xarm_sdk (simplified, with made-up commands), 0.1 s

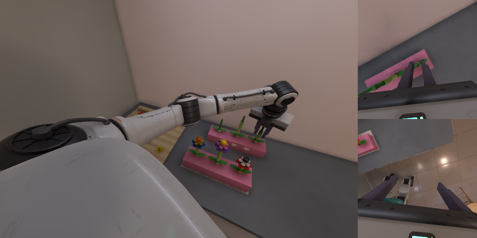R 366 -246 339, 0 0 -100, 0 -100 0, 128. L 681 146 120, 35 3 -94, 10 -100 0, 24. Base. Head 51 40. Camera 124 66 550, 48 60 -64, 78 -63 0
right.set_servo_cartesian([365.5, -246.0, 339.3, -180.0, 0.0, -0.1])
right.set_gripper_position(850)
left.set_servo_cartesian([680.8, 146.3, 120.1, 179.8, -20.5, 5.6])
left.set_gripper_position(157)
base.move(0.0, 0.0, 0.0)
head.move(51.1, 39.7)

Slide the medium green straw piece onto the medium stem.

left.set_servo_cartesian([679.3, 146.2, 121.6, 179.7, -20.5, 5.6])
left.set_gripper_position(190)
